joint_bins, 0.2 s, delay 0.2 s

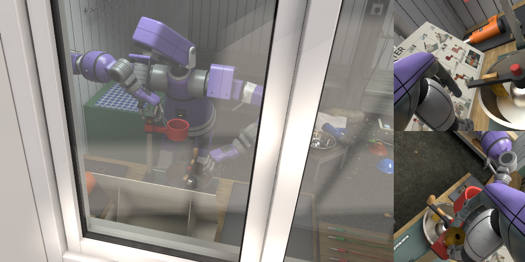R joints 148 47 -94 117 135 -66 -35, 358 -45 318, 0 -3 -100, -22 97 -3, 23, tips 15 27 124, 24 65 125, 7 66 125, -10 43 56. L joints 52 85 -28 122 113 -44 -38, 428 224 159, 13 -22 -97, -49 83 -26, 23, tips 15 -20 124, 15 -73 125, 7 -44 74, -10 -40 66. Torso joints 397. Base. Camera 1659 399 1087, -84 -17 -51, -22 97 5

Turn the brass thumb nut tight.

156 126 112 152 81 133 240 22 128 128 128 128 128 128 128 128 128 128 128 128 128 128 128 128 128 128 128 63 128 128 128 128 128 128 128 128 128 128 128 128 128 128 128 128
